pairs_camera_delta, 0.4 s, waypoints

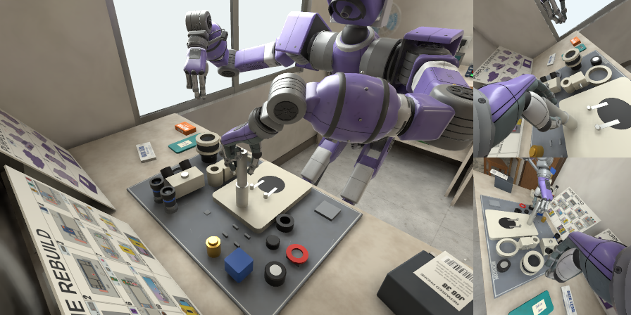R -113 -206 848, 1 83 55, -10 55 -83, 4, tips 15 37 125, 24 56 125, 6 57 125, -10 40 66. L 13 23 627, 2 84 55, 84 29 -47, 27, tips 16 -25 124, 24 -67 124, 6 -67 125, -10 -43 56. Base. Camera 514, -1 -83 -55

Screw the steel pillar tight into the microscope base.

R: position x=+0 y=+0 z=+0 rotation rx=+0.0 ry=+0.0 rz=+0.0 grip=+1 thumb thumb_x=+0 thumb_y=+0 thumb_z=-1 index index_x=+0 index_y=+0 index_z=+0 middle middle_x=+0 middle_y=+0 middle_z=+0 ring ring_x=+0 ring_y=+0 ring_z=+0 | L: position x=+0 y=+0 z=+1 rotation rx=-0.3 ry=-35.4 rz=-23.4 grip=+3 thumb thumb_x=-1 thumb_y=+1 thumb_z=+0 index index_x=+0 index_y=-2 index_z=+1 middle middle_x=+0 middle_y=-2 middle_z=+0 ring ring_x=+0 ring_y=+2 ring_z=+9 | base forward=+0 left=+0 turn_left=+0.0
